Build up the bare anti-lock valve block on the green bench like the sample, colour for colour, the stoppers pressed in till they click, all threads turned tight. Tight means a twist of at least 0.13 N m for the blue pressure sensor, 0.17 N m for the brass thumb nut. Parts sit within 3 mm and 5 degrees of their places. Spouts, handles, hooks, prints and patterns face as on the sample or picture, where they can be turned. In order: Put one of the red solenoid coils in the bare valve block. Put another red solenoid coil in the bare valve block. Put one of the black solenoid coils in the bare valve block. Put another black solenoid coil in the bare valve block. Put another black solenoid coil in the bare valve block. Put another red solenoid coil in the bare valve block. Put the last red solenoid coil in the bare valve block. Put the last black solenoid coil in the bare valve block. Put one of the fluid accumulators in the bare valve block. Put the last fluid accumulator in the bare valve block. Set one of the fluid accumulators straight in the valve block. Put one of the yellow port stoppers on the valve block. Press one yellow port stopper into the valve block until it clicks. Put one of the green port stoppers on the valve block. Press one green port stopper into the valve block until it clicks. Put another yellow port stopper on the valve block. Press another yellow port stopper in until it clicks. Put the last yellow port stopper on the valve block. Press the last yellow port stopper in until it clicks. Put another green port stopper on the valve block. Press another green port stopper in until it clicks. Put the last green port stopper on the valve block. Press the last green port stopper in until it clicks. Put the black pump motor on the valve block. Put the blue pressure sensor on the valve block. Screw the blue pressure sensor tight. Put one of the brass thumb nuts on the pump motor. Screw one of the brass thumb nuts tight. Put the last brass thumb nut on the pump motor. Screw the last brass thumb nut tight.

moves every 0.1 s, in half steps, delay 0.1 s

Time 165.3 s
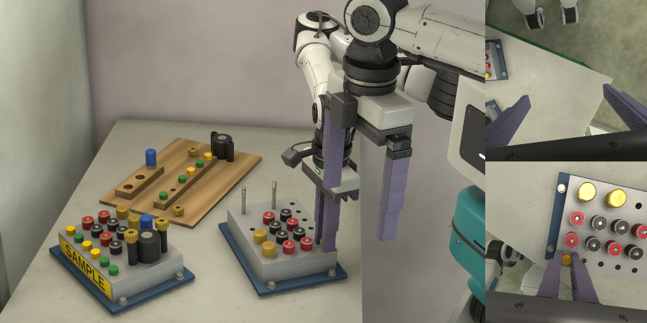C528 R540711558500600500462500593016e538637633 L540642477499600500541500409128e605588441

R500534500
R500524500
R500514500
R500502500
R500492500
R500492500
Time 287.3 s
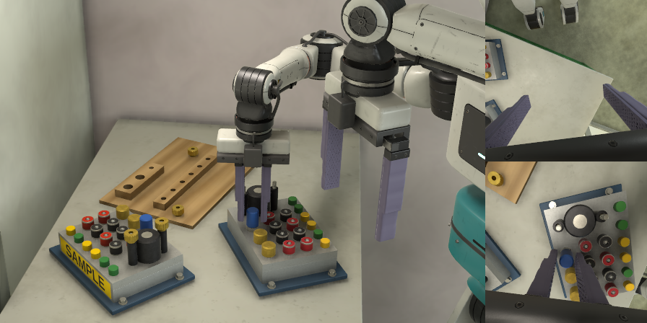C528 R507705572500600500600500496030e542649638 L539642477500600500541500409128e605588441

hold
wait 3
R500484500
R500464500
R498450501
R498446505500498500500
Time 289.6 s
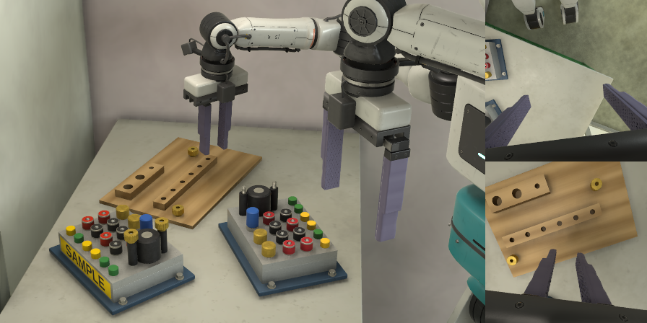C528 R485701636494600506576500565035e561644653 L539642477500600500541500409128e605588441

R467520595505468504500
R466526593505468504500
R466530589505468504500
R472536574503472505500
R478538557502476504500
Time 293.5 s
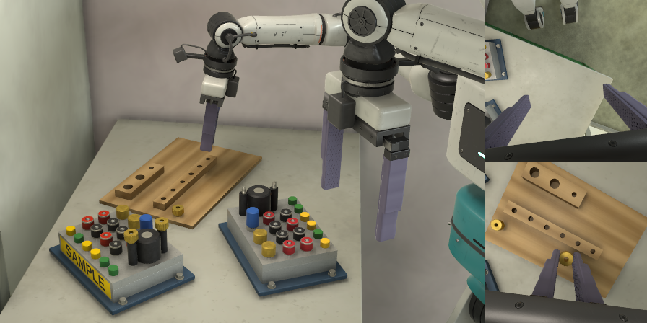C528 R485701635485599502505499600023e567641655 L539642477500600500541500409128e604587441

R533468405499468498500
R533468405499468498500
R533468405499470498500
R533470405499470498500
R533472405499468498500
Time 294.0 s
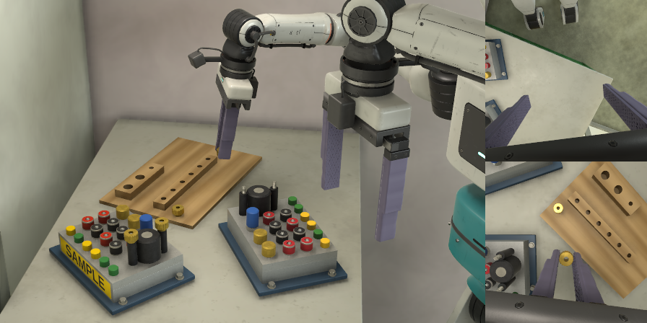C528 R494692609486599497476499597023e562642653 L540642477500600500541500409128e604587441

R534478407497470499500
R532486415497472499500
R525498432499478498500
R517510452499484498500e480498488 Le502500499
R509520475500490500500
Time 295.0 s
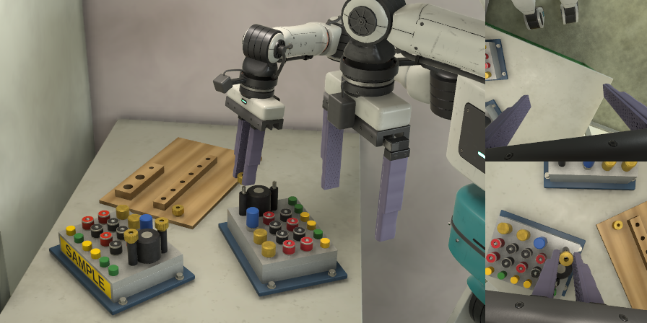C528 R503692585488599493448500585023e555644649 L539642477500600500541500409128e605587441

hold
R501504502
R501508502
R500510500
R500510500
R500510500
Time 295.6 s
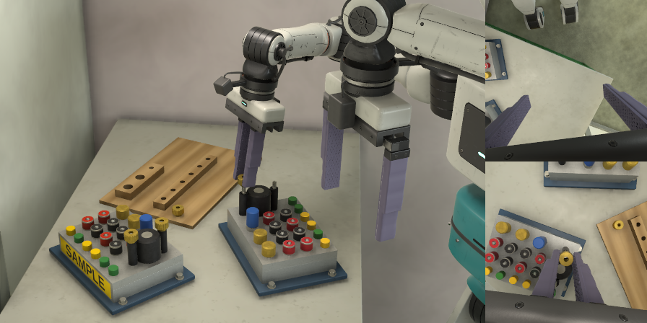C528 R503694585488599493448500585023e555644649 L539642477500600500541500409128e605587441

R500510500
R500510500
R500508500
R500508500
R500508500
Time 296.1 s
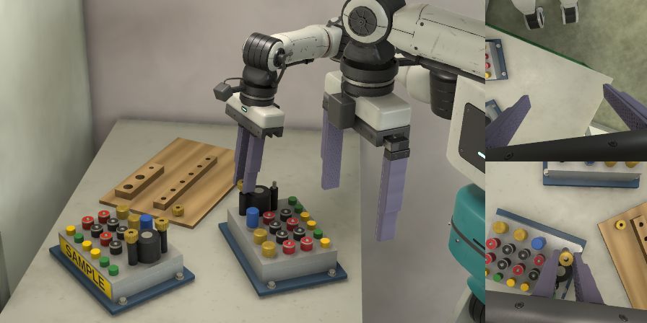C528 R503696585488599493448500585023e555644649 L539642477500600500541500409128e605587441

hold
hold
R500502500500500500510
R500500500500500500508
hold
R500500500501500497500
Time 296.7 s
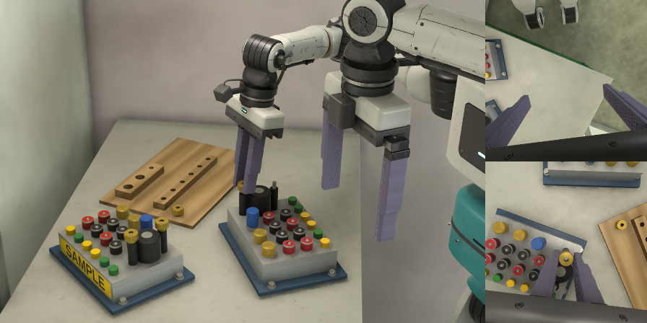C528 R503697585488599493448500585031e556644649 L539642477500600500541500409128e605587441

R500500500509500486500
R500500500515500476500
R499500498511500483500
hold
hold
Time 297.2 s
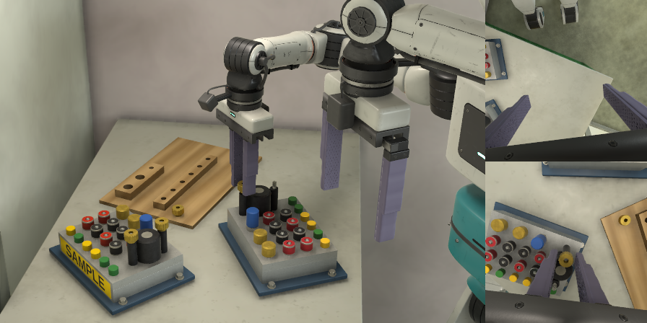C528 R503697585500600500448500586031e548646644 L539642477500600500541500409128e605587441

hold
hold
R500502500500460500500
R500500500500418500500
R500500500500402500500
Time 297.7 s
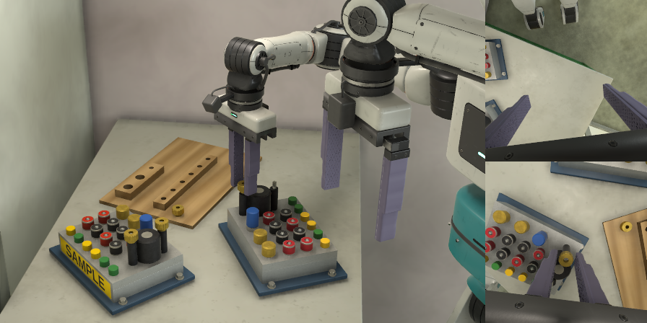C528 R503697585500600500425500566031e548646644 L540642477500600500541500409128e605587441

R500500500500400500500
R500500500500400500500
R500500500500402500500
R500500500500402500500
R500500500500402500500
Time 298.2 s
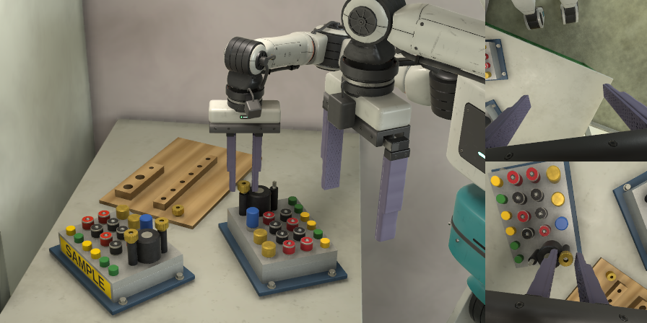C528 R503697585500600500402500479031e548646644 L539642477500600500541500409128e605587441

R500500500500402500500
R500500500500400500500
R500500500500400500500e498492501
R500500500500402500500
R500500500500402500500
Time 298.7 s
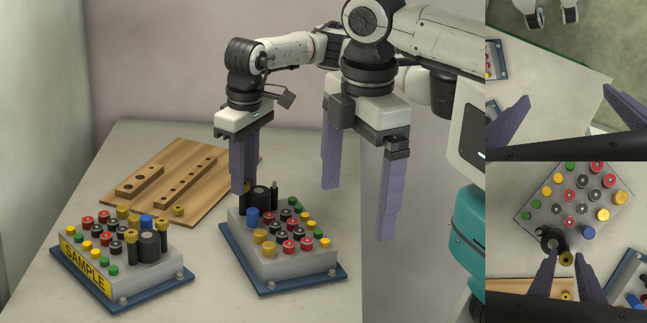C528 R503697585500600500458500409031e548646644 L539642477500600500541500409128e605587441

R500500500500402500500
R500500500500402500500
R500500500500400500500
R500500500501400502500
R500500500501408502500
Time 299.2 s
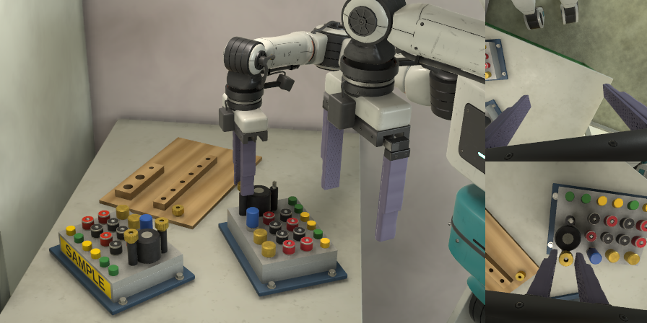C528 R503697585500600500548500412031e548646644 L539642477500600500541500409128e605587441

R500500500500444500500
R500500500500480500500
hold
R500500500500500500488
hold
hold
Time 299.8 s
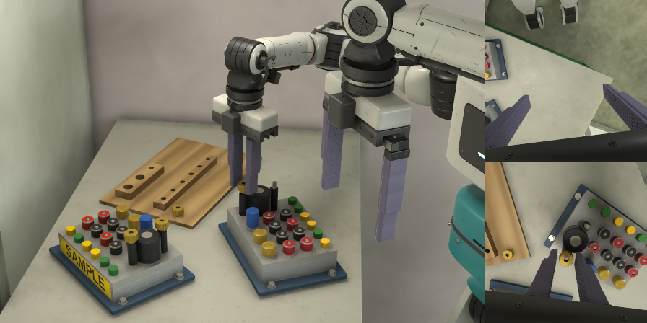C528 R503697585500600500569500428031e548646644 L540642477500600500541500409128e605587441

hold
hold
hold
R500500500500508500500
R500500500500546500500
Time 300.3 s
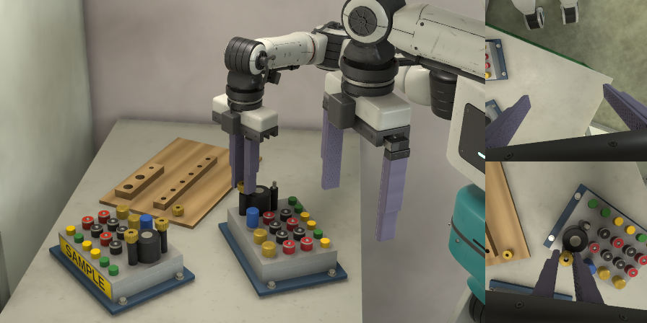C528 R503697585500600500567500426023e548646644 L540642477500600500541500409128e605587441

R500500500500588500500
R500500500500606500500
R500500500500610500500
R500500500500610500500e501496502
R500500500500610500500
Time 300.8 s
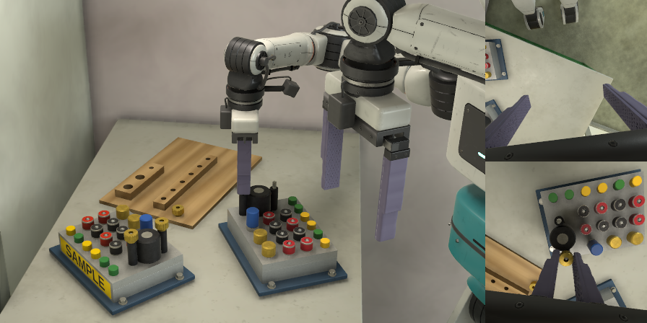C528 R503697585500600500480500402023e548646644 L539642477500600500540500409128e605587441

R500500500499610498500
R500500500499612498500
R500500500500612500500
R500500500500610500500
R500502500500610500500
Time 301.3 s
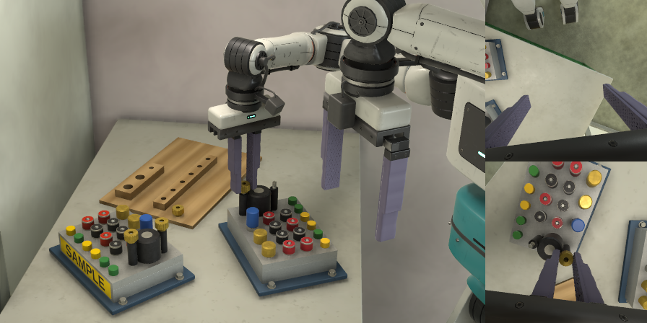C528 R503697585500600500405500468023e548646644 L540642477500600500541500409128e605587441

R500502500500610500500e502496504
R500502500500610500500
R500502500500610500500
R500502500500610500500
R500502500500612500500
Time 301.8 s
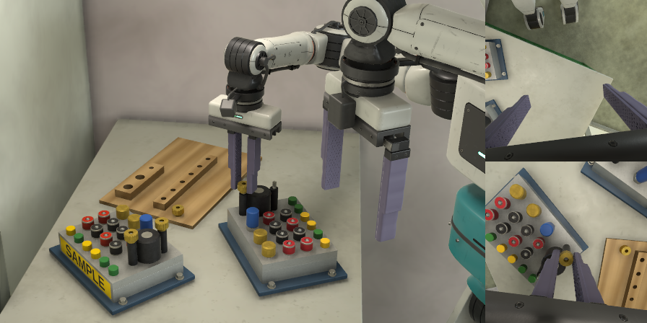C528 R503697585500600500424500565023e548646644 L540642477500600500541500409128e605587441

R500502500500612500500
R500502500500610500500
R498502501500610500500e498492501
R498502501500610500500
R498502501500610500500
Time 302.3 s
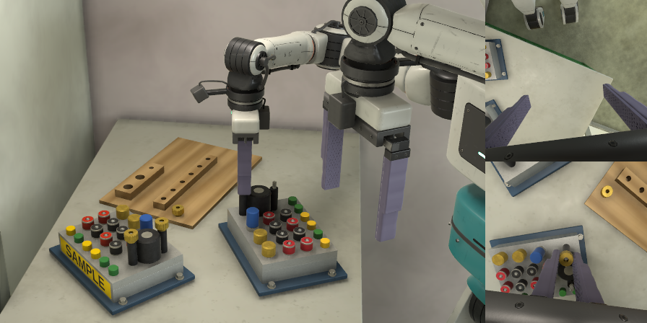C528 R503697585500600500518500598023e548645644 L540642477500600500541500409128e605587441

R498502501500612500500
R498502501500612500500
R498502501500610500500
R498502501500610500500
R498502501500610500500
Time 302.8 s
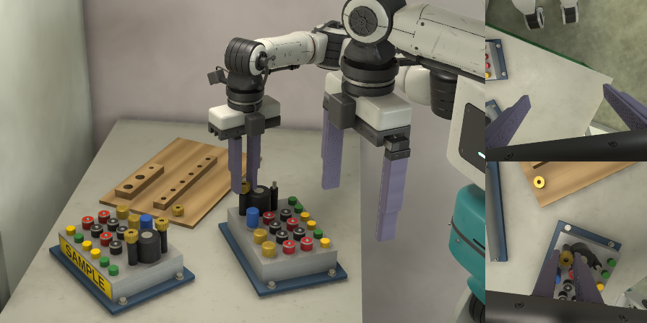C528 R503697585500600500594500534023e548646644 L540642477500600500541500409128e605587441

R498502501500610500500
R500502500500604500500
R500502500500566500500
hold
hold
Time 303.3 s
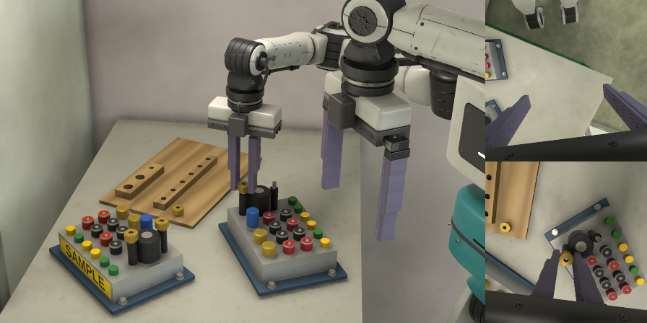C528 R503697585500600500594500465023e548646644 L540642477500600500541500409128e605587441

R500502500500500500500
hold
R500502500500500500510
R500502500500500500508
hold
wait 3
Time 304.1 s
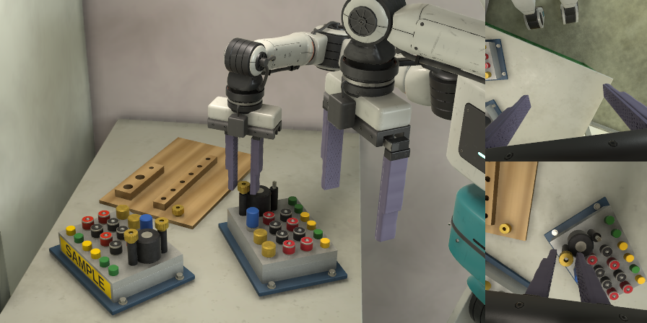C528 R503697585500600500593500464031e548646644 L539642477500600500541500409128e605587441

R500498500500492500500
R500498500500452500500
R500500500500412500500
R500500500500394500500e502496504
R500500500500390500500
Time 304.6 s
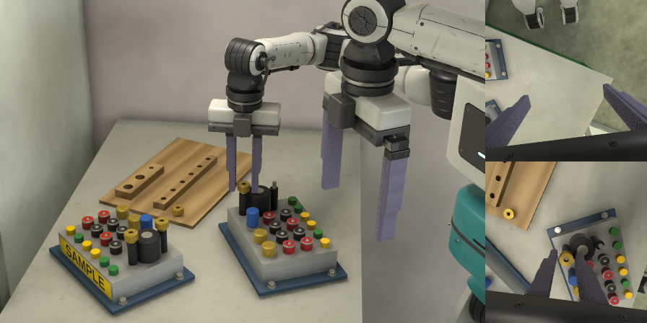C528 R503697585500600500600500508031e548646644 L539642477500600500541500409128e605587441

R500500500500390500500
R500502500500390500500
R500500500500388500500
R500498500500388500500
R500500500500390500500
